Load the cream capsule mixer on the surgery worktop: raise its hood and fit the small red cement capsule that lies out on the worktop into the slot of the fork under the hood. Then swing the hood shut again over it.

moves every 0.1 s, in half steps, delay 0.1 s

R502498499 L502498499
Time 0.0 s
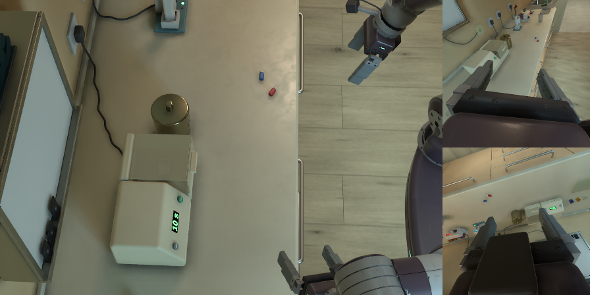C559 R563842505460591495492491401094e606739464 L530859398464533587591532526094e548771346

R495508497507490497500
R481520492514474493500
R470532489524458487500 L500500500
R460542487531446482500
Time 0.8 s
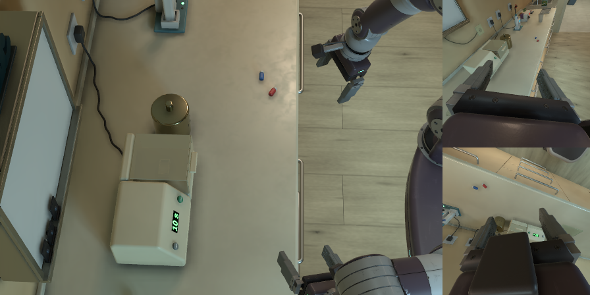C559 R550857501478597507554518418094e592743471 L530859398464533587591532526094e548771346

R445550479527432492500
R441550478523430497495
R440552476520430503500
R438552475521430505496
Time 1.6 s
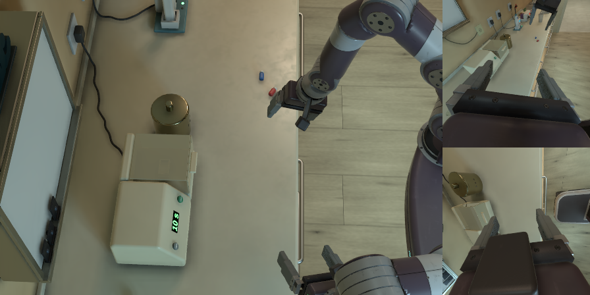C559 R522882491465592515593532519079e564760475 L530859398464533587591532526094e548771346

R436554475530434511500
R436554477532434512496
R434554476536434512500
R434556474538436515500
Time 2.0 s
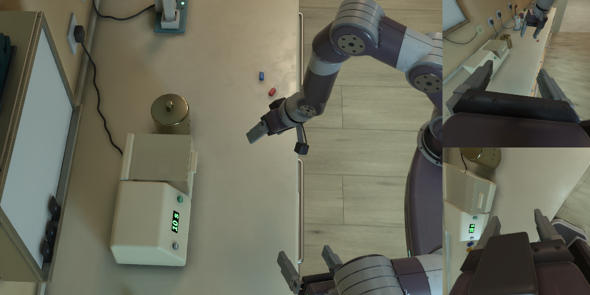C559 R510892487453587516573529562075e552774474 L530859398464533587591532526094e548771346

R434554476539438517500
R434554476543440518497
R434550476543446520500
R435546479542452522500
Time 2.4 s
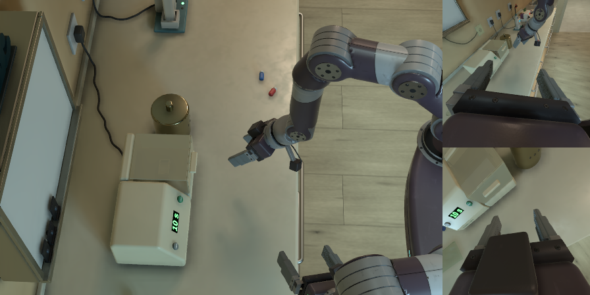C559 R493905482434573516532509594072e543792471 L530859398464533587591532526094e549771346

R441536482536462521500
R449526488527472518500
R463514491517482514500
R480504497508490508500
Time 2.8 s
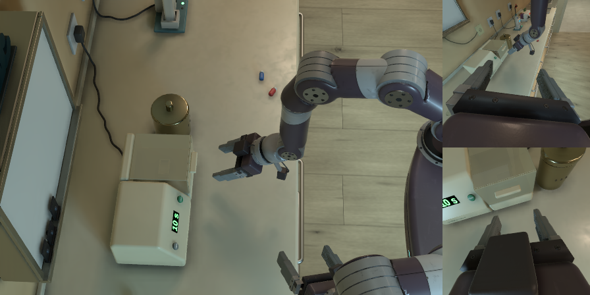C559 R483911479424563514514494599072e539806469 L530859398464533587591532526094e549771345

R492500500503496505500
hold
hold
hold
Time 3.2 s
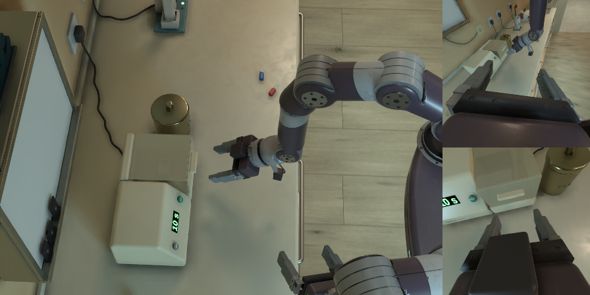C559 R482911479422562514513494599072e539807469 L530859398464533587591532526094e548771345

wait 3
R502496499
R504496499
hold
hold
R500500500500500500460
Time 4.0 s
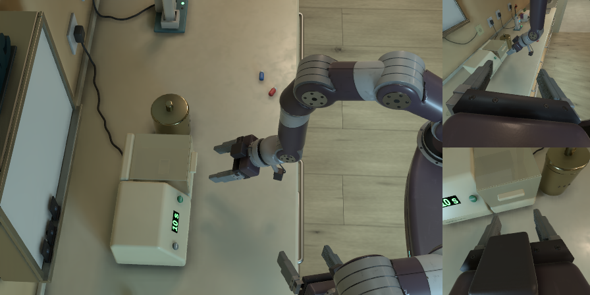C559 R482911479422562514513494599072e539807469 L530859398464533587591532526094e548771345

R490502500500500500460
R480506499500500500460
R469508501500500500468
R465510500
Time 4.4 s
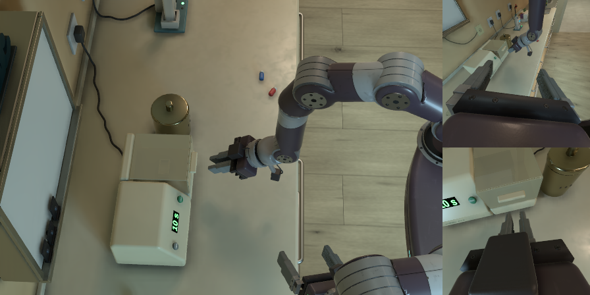C559 R479912479423562514513494599000e538809469 L530859398464533587591532526094e548771345

R465506500500498500500
R473496500
R487474501
R498450500
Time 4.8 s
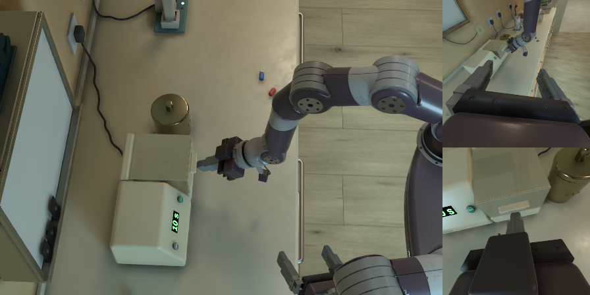C559 R472912479423562513512494599000e537810469 L530859398464533587591532526094e548771345

R498428500
R494418501
R485416501
R479416501
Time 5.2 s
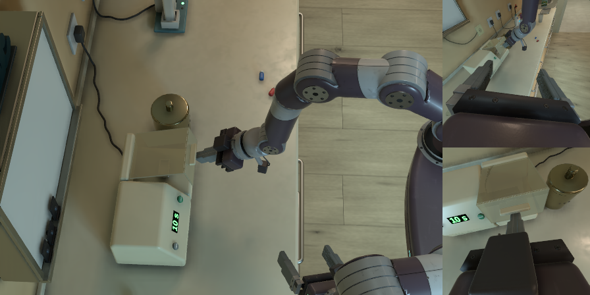C559 R472899479423562513512494599000e540796468 L530859398464533587591532526094e548771345

R473416500
R469418501
R463420502
R457426500
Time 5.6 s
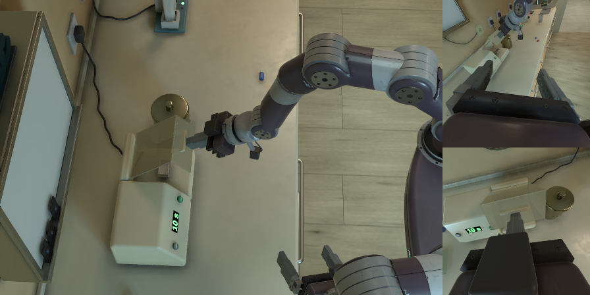C559 R465882480423562513512494599000e543784467 L530859398464533587591532526094e548771345

R451432501500498502500
R444438503
R437446504
R434454503
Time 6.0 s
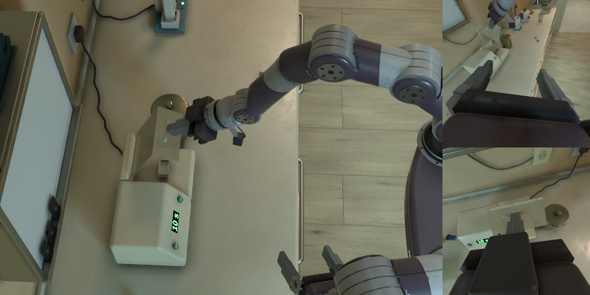C559 R452867480422562512511494599000e543780466 L530859398464533587591532526094e548771345

R438464502
R446472502
R458480503
R471488501
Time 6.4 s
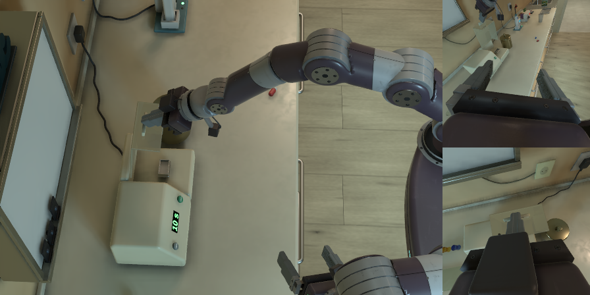C559 R441862481422562512511494599000e540784466 L530859398464533587591532526094e548771346

R487494501
R498496500
hold
hold
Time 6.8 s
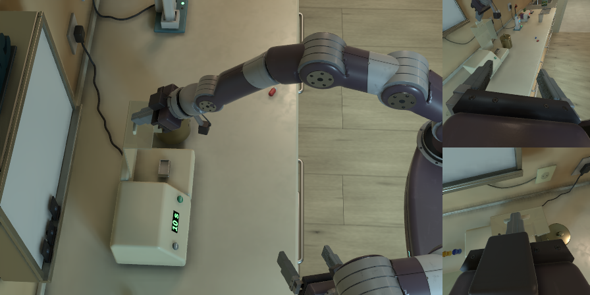C559 R438861481422562512511494599000e539785466 L530859398464533587591532526094e549771345

R531494499499500494500
R564492498499498485500
R590498500499500479500
R603508506498500473500
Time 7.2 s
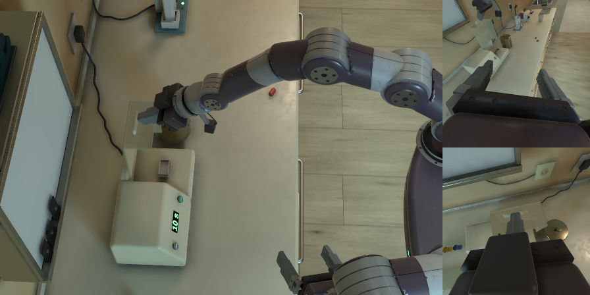C559 R448860480428568512510494599000e544777466 L530859398464533587591532526094e548771345

R602524520498502473500
R591538540498506473510
R579554559498510475507
R571562574497514477511
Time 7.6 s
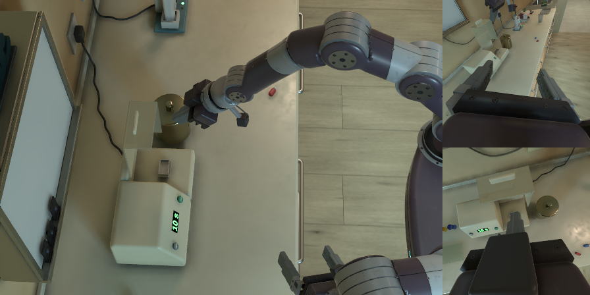C559 R466866486440579513512493599006e549772469 L531859398464533587591532526094e548771345

R568564579497514479500
R567562581496514481512
R567560581498516483500
R568560579498516483512
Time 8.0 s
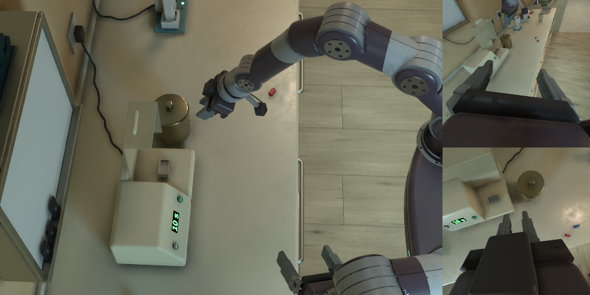C559 R481881503455588517523493597027e549777478 L530859398464533587591532526094e548771345

R568560579496516483500
R565560581495516485510
R566560579497516487500
R566560579496518489503
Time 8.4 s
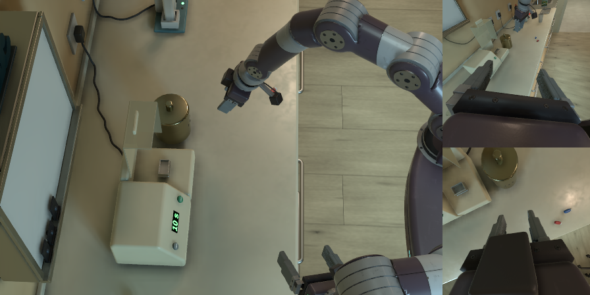C559 R493893518466592518532493595049e550785489 L530859398464533587591532526094e548771345

R566558577496518491500
R564558577495516495500
R562558576495516497500
R561558574494516499500
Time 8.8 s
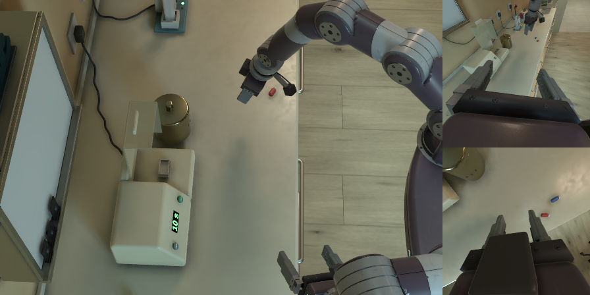C559 R507907536474595517544496590052e553795502 L530859398464533587591532526094e548771345

R556558568495514503500
R550556559497512503500
R539552544500510502500
R526544529500508502500
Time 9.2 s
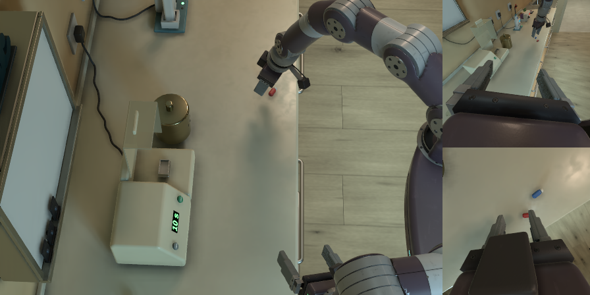C559 R517920549474595516552500586052e559807511 L530859398464533587591532526094e548771345

R515528516
R507514506
R504504501
hold
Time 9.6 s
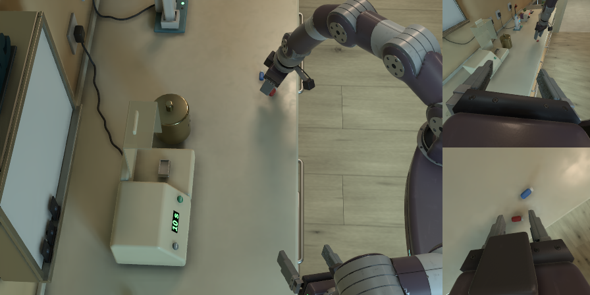C559 R519924551474595516553500585052e561812512 L530859398464533587591532526094e548771345

hold
hold
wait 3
R500496498
R501496496
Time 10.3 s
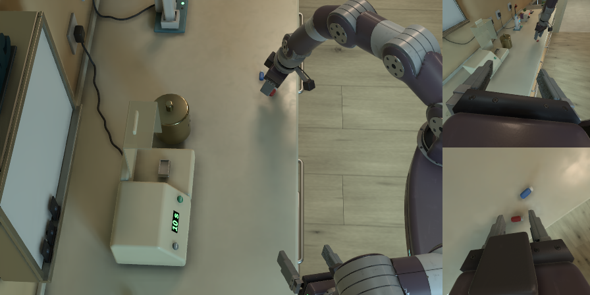C559 R519924551474595516553500585052e561812512 L530859398464533587591532526094e548771346

R501496496
hold
hold
R502508499500504500495
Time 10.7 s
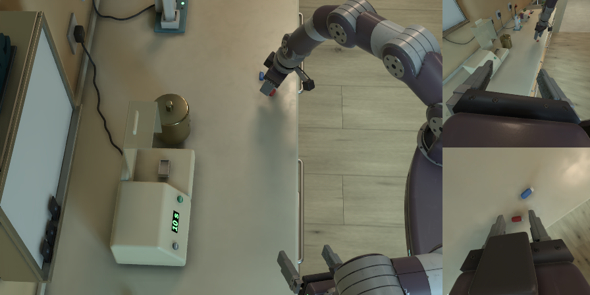C559 R519924551474595516554500584052e560812512 L530859398464533587591532526094e548771345

R500518498500506500491
R500522498
R500520498
R502512499
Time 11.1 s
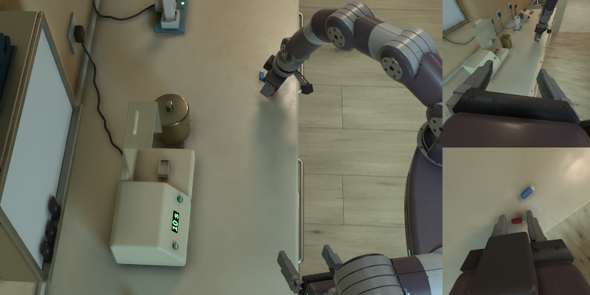C559 R519930551475595517555500583043e560816512 L530859398464533587591532526094e548771346

R502504499
hold
hold
R500498498502500500482
hold
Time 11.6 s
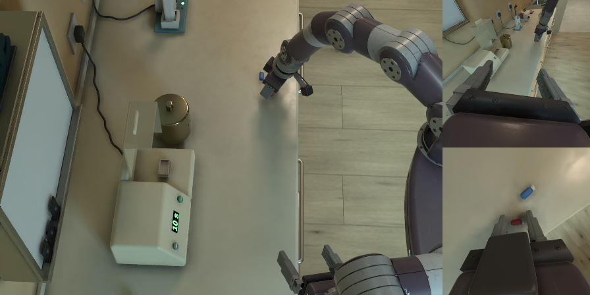C559 R519930551475595517556500583043e560817512 L530859398464533587591532526094e548771345

hold
R503496497
hold
hold
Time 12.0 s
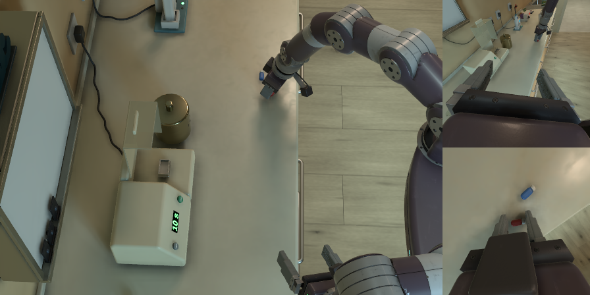C559 R518930551475595517556499583030e560817512 L530859398464533587591532526094e548771346

hold
R502498499500500500493
R502498499500500500504
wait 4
R502480499500500500490
R501464496
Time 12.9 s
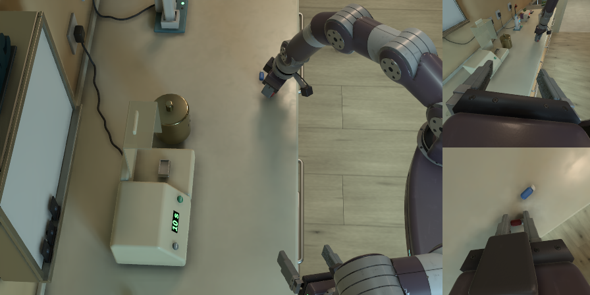C559 R518928551475595518556499583030e560816512 L530859398464533587591532526094e548771345

R493450486498498500500
R484446472498496500500
R465450449497490497500
R449462429497484497500
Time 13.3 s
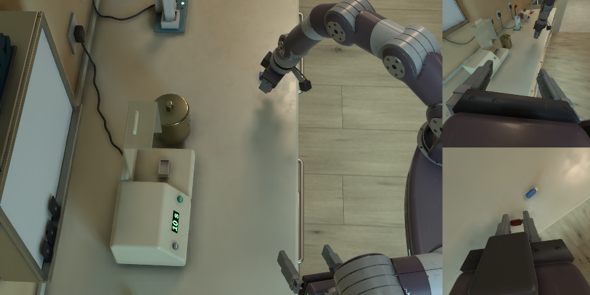C559 R513918543475596515551500586030e557806509 L531859398464533587591532526094e548771345

R435470415497480497500
R433476408497478497500
R429478406497476497500
R429478406498476500500
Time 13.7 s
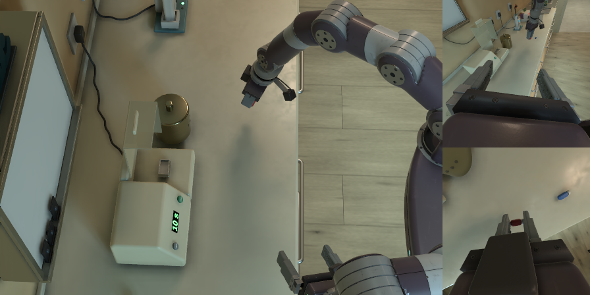C559 R498913525476597509537501593030e549802498 L530859398464533587591532526094e548771346

R429478406498478501500
R429478408498480501500
R429478408500480502500
R431480406501478504500
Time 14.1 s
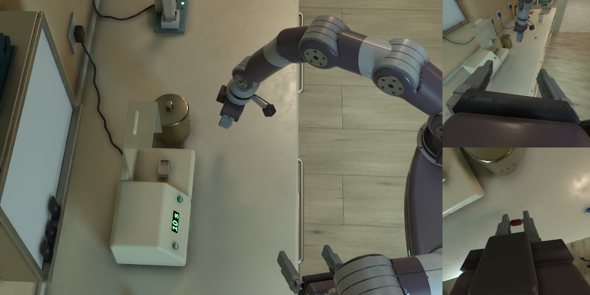C559 R485910508474596506525501597030e541801486 L530859398464533587591532526094e548771346

R429478408501480506500
R429478408500480508500
R428478411500482510500
R430480420501484513500
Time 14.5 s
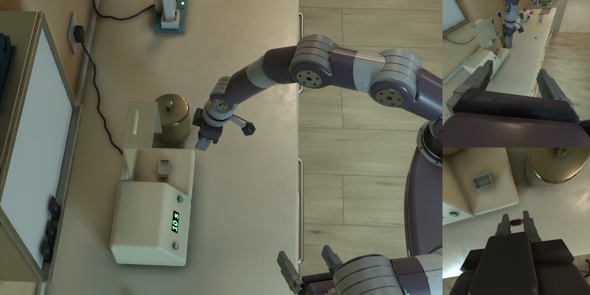C559 R470905489469595502511501599030e536802475 L530859398464533587591532526094e549771345

R430488439502488517500
R431494461501492521500
R436502483502496519500
R446504496501498515500
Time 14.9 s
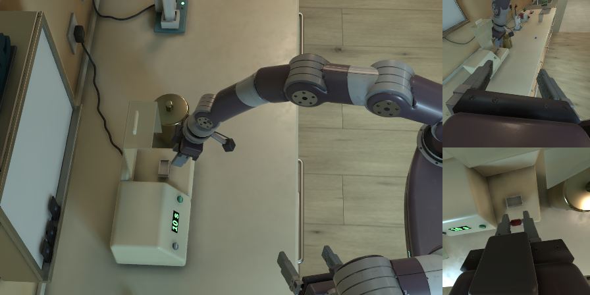C559 R455904480458591502504500600030e533809469 L530859398464533587591532526094e549771345

R463504502
R481502504501500504500
R493498503
R500498500
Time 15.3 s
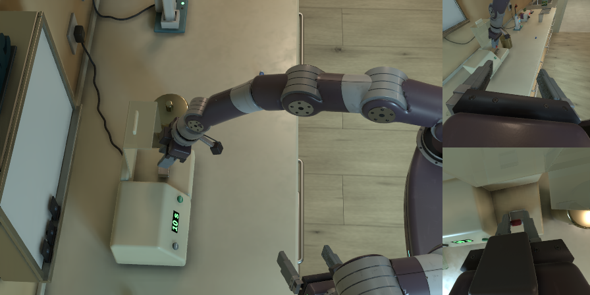C559 R449905480455589502504500600030e533815469 L530859398464533587591532526094e549771345

hold
hold
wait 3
R503498503
hold
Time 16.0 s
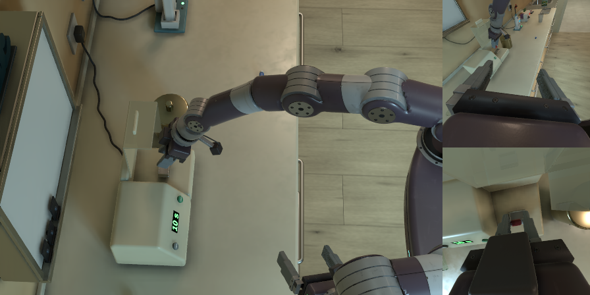C559 R449906480455589502504500600030e533815469 L530859398464533587591532526094e549771345

hold
hold
R494510499500500500504
R488522499
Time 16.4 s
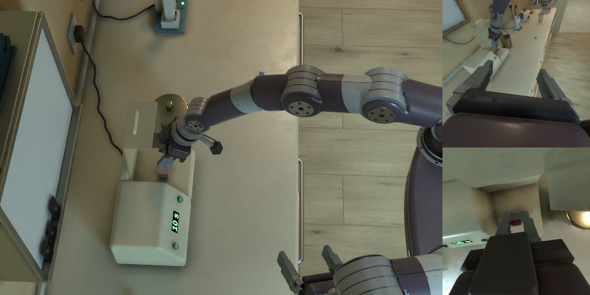C559 R449906480455589502504500600030e532817469 L530859398464533587591532526094e549771345

R489528502
R492526500
R498524500
R502518499
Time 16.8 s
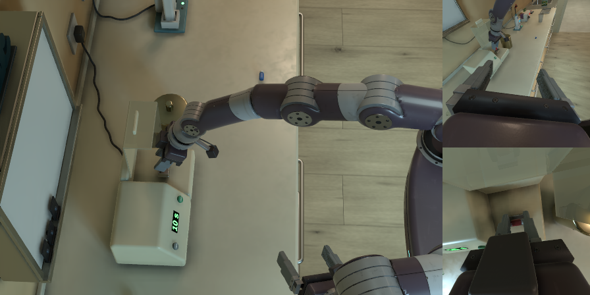C559 R446913481455589502504500600030e533828469 L530859398464533587591532526094e549771345

R504510501
R502504500500500502512
hold
hold
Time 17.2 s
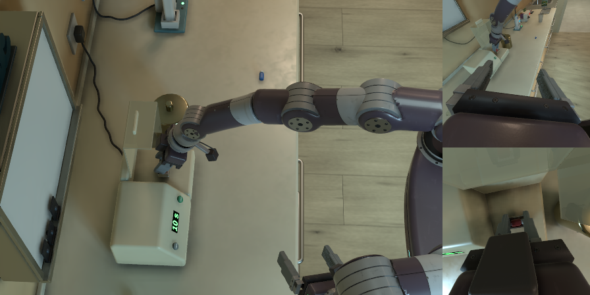C559 R446914481454589502504500600042e533830469 L531859398464533587591532526094e549771345

hold
hold
hold
R511484498
R519464498501502502489
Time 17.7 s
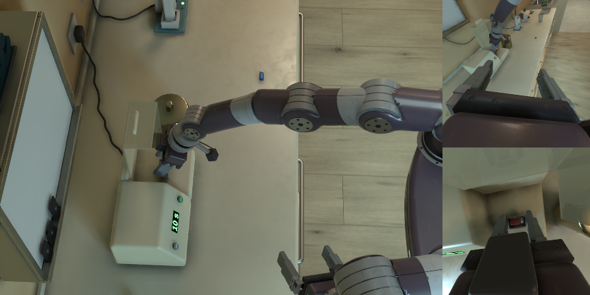C559 R447913481455589502504500600042e533828469 L530859398464533587591532526094e548771345

R529436499504502507500
R540418497506502510483
R542404497507504512500
R537398498507504514490
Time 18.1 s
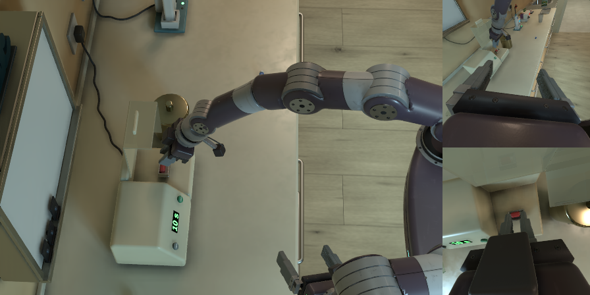C559 R453898480448585507507496600019e535802468 L530859398464533587591532526094e548771345

R523394497505502515500
R508392500503502515492
R496390501503502515500
R487392501502502517500
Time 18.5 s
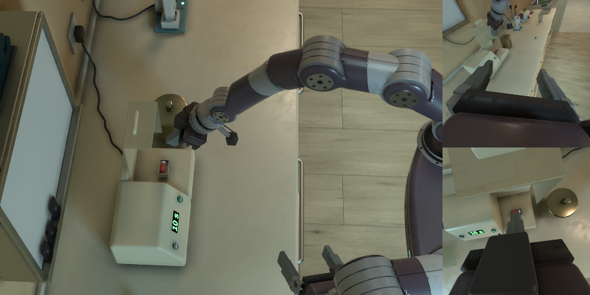C559 R456878480440579510509494599000e542783466 L530859398464533587591532526094e548771345

R469400501502502517500
R450412503502500517500
R427434504503500515500
R413460504501500513500
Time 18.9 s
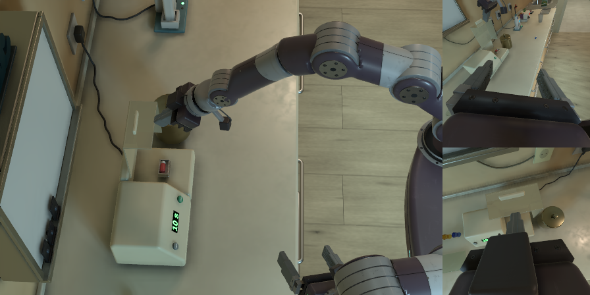C559 R445858481430570511510494599000e543779466 L531859398464533587591532526094e548771345

R409482503500500510500
R415500503500500508500
R434522503501500506500
R456540502
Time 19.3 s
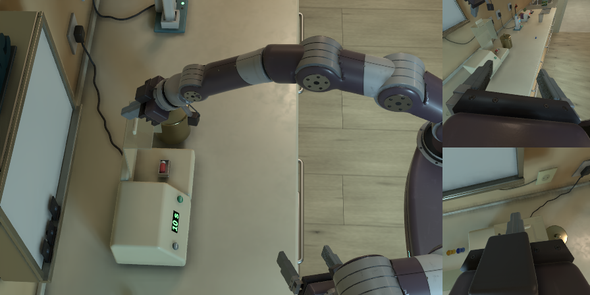C559 R428857481427567511510494599000e535796466 L530859398464533587591532526094e549771345

R482542500
R504534499500500500500
R531520497499500496500
R558512497499500494500
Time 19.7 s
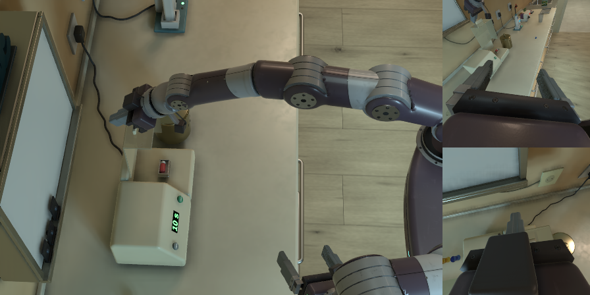C559 R425865482427567511510494599000e533801466 L530859398464533587591532526094e549771345

R577512497498500489500
R585522497500500484500
R581532496500500482500
R577544497498500481500
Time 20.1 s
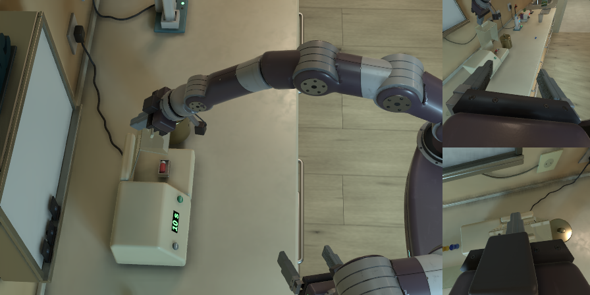C559 R443870481433574511509494599000e539788466 L531859398464533587591532526094e549771345

R570556498498500481500
R564564498498500481500
R554570498498500481500
R546574498498498481500
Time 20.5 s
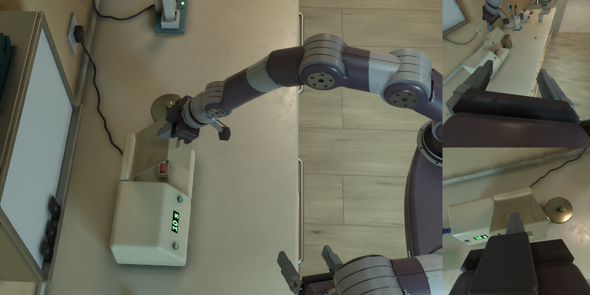C559 R456883480444582510509494599000e540789467 L530859398464533587591532526094e548771345

R533574499498498483500
R523568499497500485500
R515554499499500487500
R508538500500500492500
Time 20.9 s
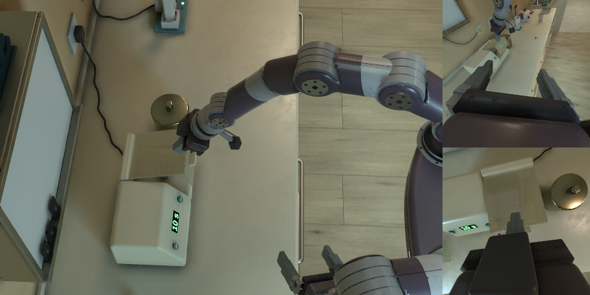C559 R461897480453588508507495600000e537797467 L530859398464533587591532526094e549771345

R504524499499500496500
R504516499
hold
hold
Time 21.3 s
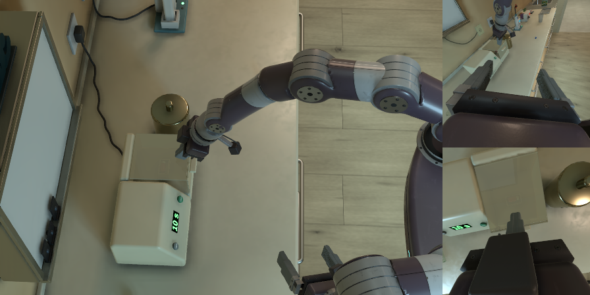C559 R461901480455589508507495600000e536800468 L530859398464533587591532526094e549771345

R502500500500500498500
hold
hold
R510486500500500500510
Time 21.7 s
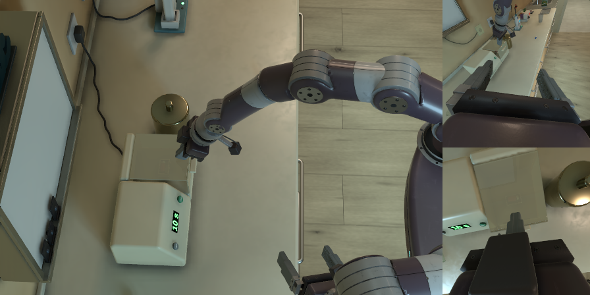C559 R461901480456589508507495600000e536801468 L530859398464533587591532526094e548771345

R518470500500500500539
R529452499
R542444497500500500538
R550440497
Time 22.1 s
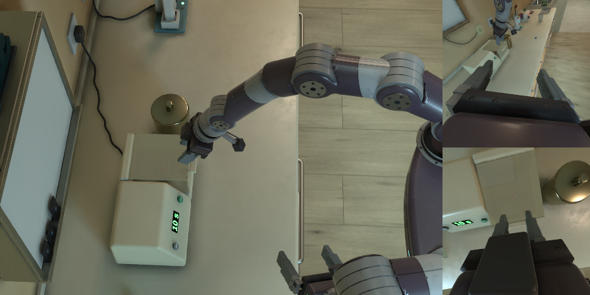C559 R465894480456589508507495600054e539790467 L530859398464533587591532526094e548771345

R552444498500500500524
R543454500
R531466499
R516482500
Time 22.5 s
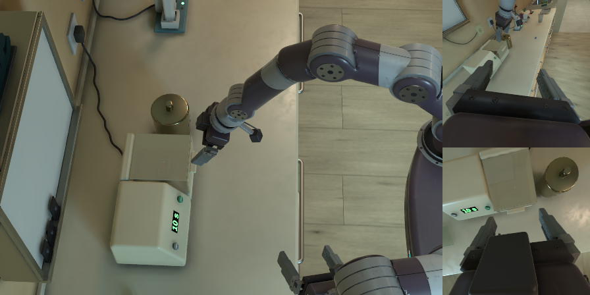C559 R476883479455589508507494600094e546779467 L530859398464533587591532526094e548771345

hold
R502498500
hold
hold
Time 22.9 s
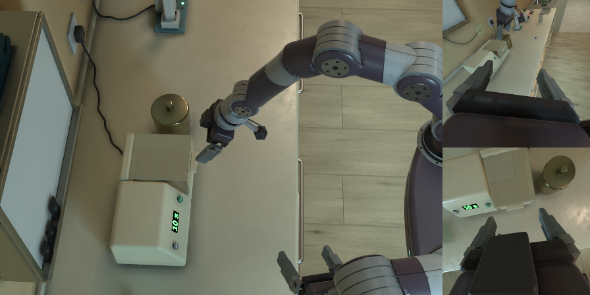C559 R476883479456589508507495600094e546778467 L530859398464533587591532526094e548771345

hold
hold
hold
R502498500
